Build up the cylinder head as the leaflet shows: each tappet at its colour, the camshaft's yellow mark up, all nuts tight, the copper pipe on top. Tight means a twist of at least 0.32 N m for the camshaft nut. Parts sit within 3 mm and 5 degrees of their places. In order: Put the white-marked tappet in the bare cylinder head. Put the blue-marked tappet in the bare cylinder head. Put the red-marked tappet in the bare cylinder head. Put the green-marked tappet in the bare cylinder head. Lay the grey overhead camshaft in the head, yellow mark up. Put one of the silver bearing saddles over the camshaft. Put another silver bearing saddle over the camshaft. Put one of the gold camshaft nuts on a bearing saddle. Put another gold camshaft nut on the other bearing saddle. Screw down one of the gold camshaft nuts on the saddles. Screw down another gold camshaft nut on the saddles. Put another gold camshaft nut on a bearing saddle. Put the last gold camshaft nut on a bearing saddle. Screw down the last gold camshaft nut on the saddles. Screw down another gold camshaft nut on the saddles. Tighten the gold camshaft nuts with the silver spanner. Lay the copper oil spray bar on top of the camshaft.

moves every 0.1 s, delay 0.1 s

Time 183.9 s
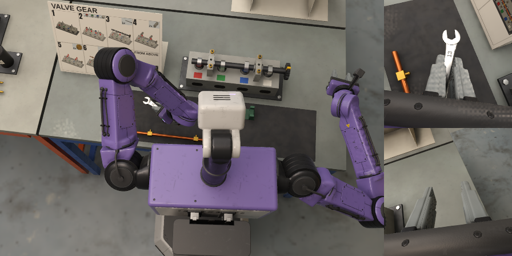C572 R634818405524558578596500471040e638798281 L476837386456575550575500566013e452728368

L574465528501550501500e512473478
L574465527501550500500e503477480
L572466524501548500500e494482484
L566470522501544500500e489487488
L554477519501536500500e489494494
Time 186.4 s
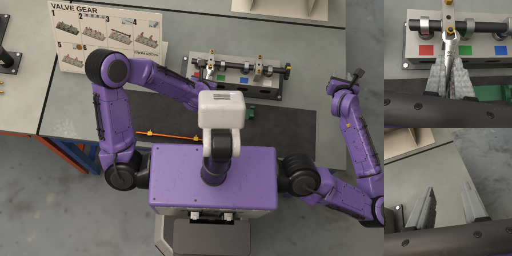C572 R634818405524558578596500471040e638799281 L514825404521575562595500468013e445722362

L497500505500504501500
L499500506
L500500505
L500500503500500500500
hold
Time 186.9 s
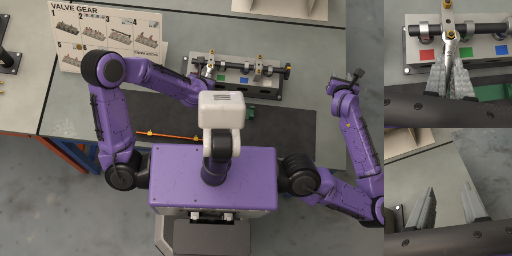C572 R634818405524558578596500471040e638799281 L513825406522576561594501465013e444722362

hold
hold
L497500501500505500500
L494500502500511500500e484500497
L491499504500516500500e477501495
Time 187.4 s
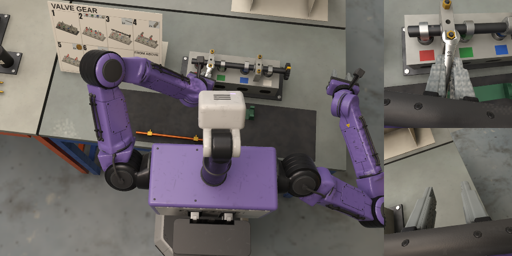C572 R634818405524558578596500471040e638799281 L513825406528576559590500457013e441722362

L490499505501516500500e476501494
L489499506501516500500e477502494
L490499506501514501500e480502495
L491499506501510501500e487500496
hold
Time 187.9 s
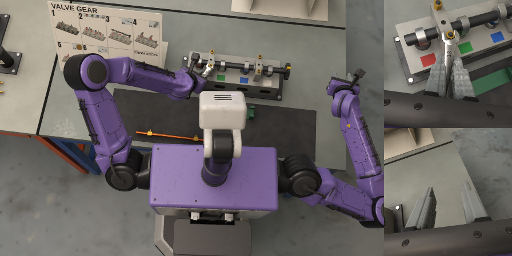C572 R634818405524558578596500471040e638798281 L510825407541575551578500438013e432723360

hold
hold
hold
L498500500501496501500
L500499497501494501500
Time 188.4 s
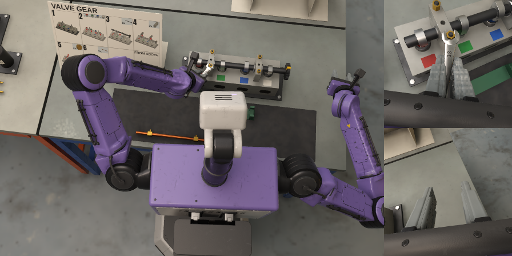C572 R634818405524558578596500471040e638798281 L510824407540575552579500439013e431723360

L498498491
L496496485500497500500
L494493482
L494490484
L496489492
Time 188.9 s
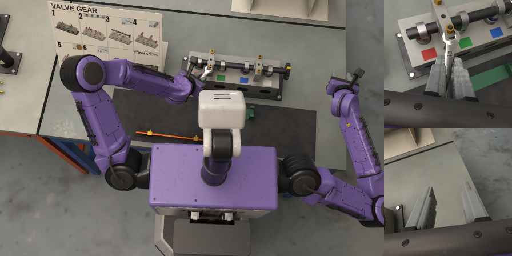C572 R634818405524558578596500471040e638798281 L508822402538575554582501442013e430721358

L498489505500502500500
L501492524500504500500
L503496540500506500500
L503500545500506500500
L503504539500505500500
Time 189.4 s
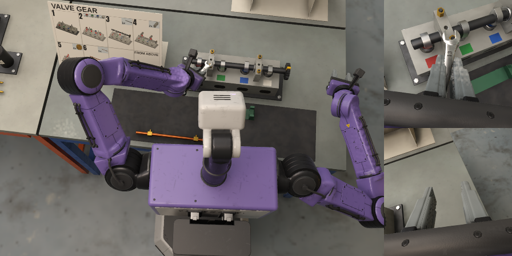C572 R634818405524558578596500471040e638798281 L509820412541575552578500437013e432720357

L502509526500504500500
L501514514
L500512506
hold
hold
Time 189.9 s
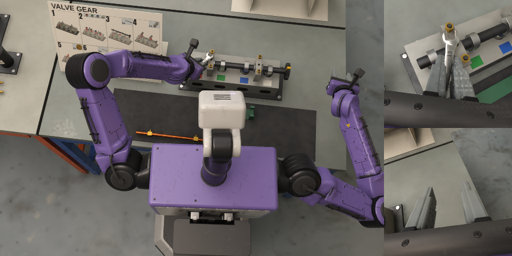C572 R634818405524558578596500471040e638798281 L509824419543575550576500435013e434724361

hold
hold
hold
hold
L500500500500501500500
L501501501
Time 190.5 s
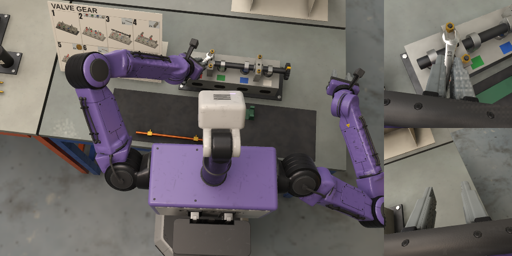C572 R634818405524558578596500471040e638798281 L509824419543575550576500435013e434724361

L502501502501501500500
L502500503501501500500
L500499503501503499500
L498499504500504499500
L498500505500506499500
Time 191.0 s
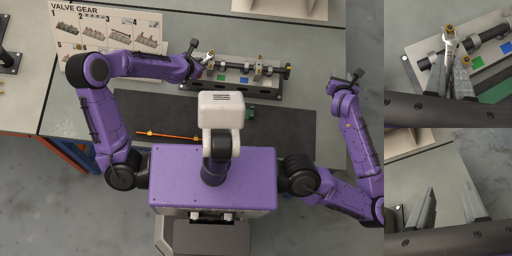C572 R634818405524558578596500471040e638798281 L509824420545575549573500432013e433725362

L497500505500507500500
L497500506500508501500
L498500506500507501500
L499500507500507501500
L500500506500506500500
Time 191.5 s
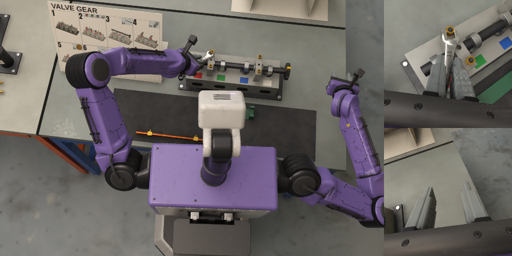C572 R634818405524558578596500471040e638798281 L509824423551575543564500423013e434724362

L502499506
L503499505
hold
hold
hold
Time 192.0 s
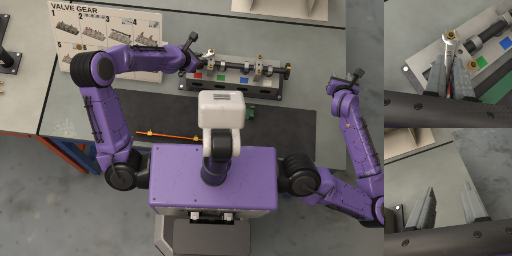C572 R634818405524558578596500471040e638798281 L510824424551575542563500422013e437724362

L498500503501506500500
L496500505501511500500
L495500508500516500500
L494500509500516500500
L494500511500516500500
L495500511501515500500
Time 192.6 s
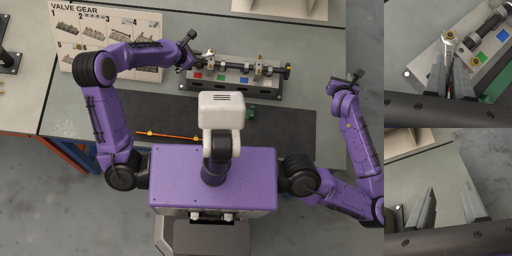C572 R634818405524557578596500471040e638798281 L508824426559575529545499411013e439724363

L496500510501510500500
L497500508502505500500
hold
hold
hold
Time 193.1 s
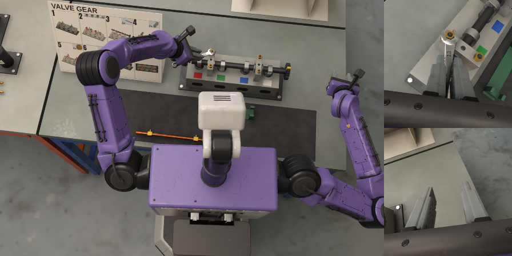C572 R634818405524557578596500471040e638798281 L508824427562575523535499406013e439726364

L499500502501496500500
L499500497501493501500
L494498493501493501500
L489496488
L486491487
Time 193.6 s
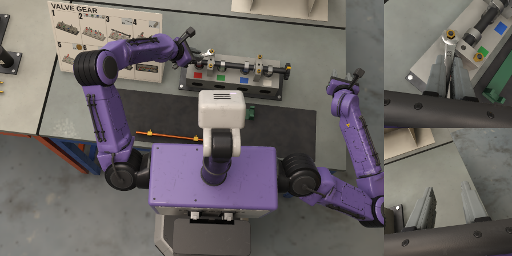C572 R634819405524558578596500471040e638798281 L506824425560575528541501409013e437724362

L487488488
L495485491501499500500
L508482495502499501500
L528476499505497502500
L546471500508496502500
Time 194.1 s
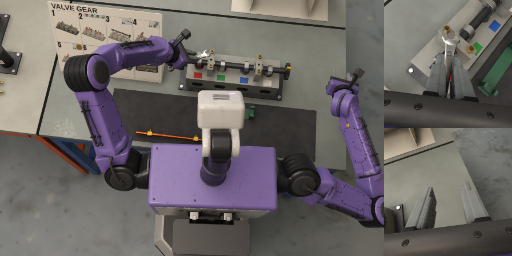C572 R634818405524558578596500471040e638798281 L508816422559575532543504410013e437718357

L560468498510494502500
L566468495510493501500
L569470489510491500500
L569473484509488498500
L568479476507483496500e555490478
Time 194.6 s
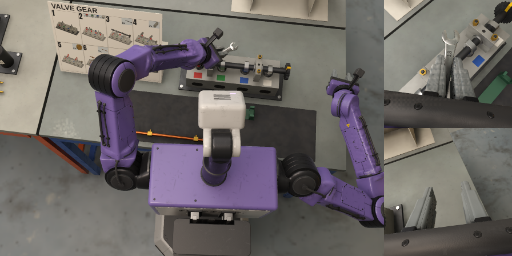C572 R634818405524558578596500471040e638798281 L536803418552569550555517418013e456711351

L564486470504479495500e558494475
L556503461498473494500e551503485
L543520454492468493500e537515505
L525536455487469494500e523524523
L510542464486474496500e513528531
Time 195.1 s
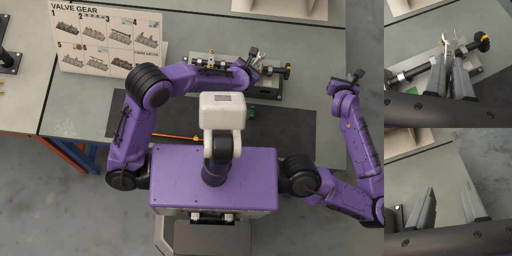C572 R634818405524558578596500471040e638798281 L556809401534570563585506447013e476714348

L501540478489484497500e507528530
L499535488493492498500e503526527
L500529495497497499500e501524523
L500525498e500523521
L500516499e500516514
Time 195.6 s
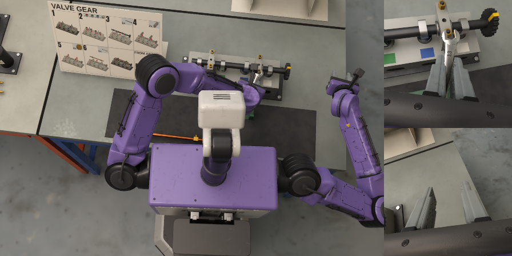C572 R634818405524558578596500471040e638799281 L556823396528575560590500457013e478725359

L499508500
hold
hold
hold
hold
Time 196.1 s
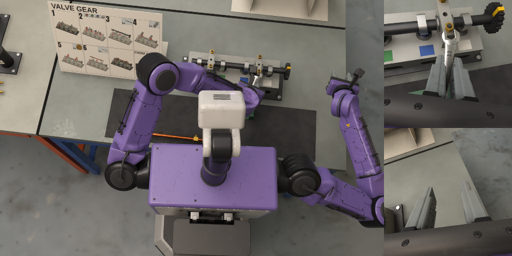C572 R634818405524558578596500471040e638798281 L556824396529575560590500456013e478727361

L500501501499501500500
L500502502499502500500
L500502503
L500500503
L499499503500502499500
L497499503500504499500
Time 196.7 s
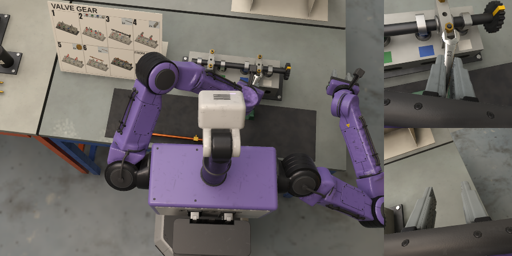C572 R634818405524558578596500471040e638798281 L556825397530575558589500455013e477727362

L496500504500506499500
L496500505500508500500
L496500505500508500500
L497500507500508500500
L498500508501507500500
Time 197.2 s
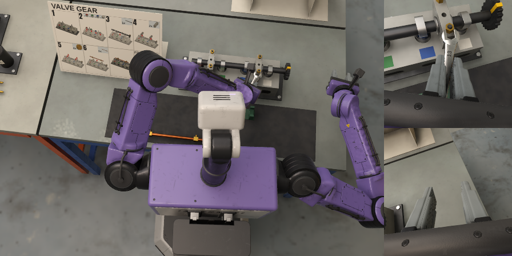C572 R634818405524557578596500471040e638798281 L555824398536575555584499446013e472727364

L499500510501506500500
L501500511
L503499512
L502501506
hold
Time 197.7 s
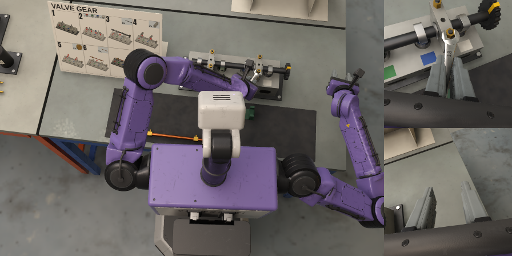C572 R634819405524558578596500471040e638798281 L555825402540575553580499440013e470728365

hold
hold
hold
hold
L498500502500505500500
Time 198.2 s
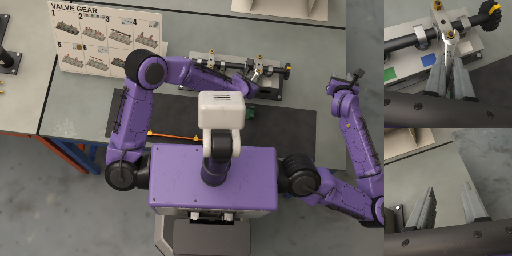C572 R634819405524558578596500471040e638798281 L555825402540575553580499440013e470728365

L495499503500511500500
L493499505500515500500
L492500506500516500500
L492500507501516501500
L492500508501515501500
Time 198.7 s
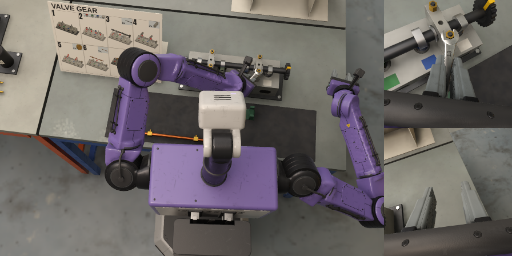C572 R634818405524558578596500471040e638798281 L553824403550575543567499425013e462729367

L493500509501515501500
L493500510501514500500
L494500509501510500500
hold
hold
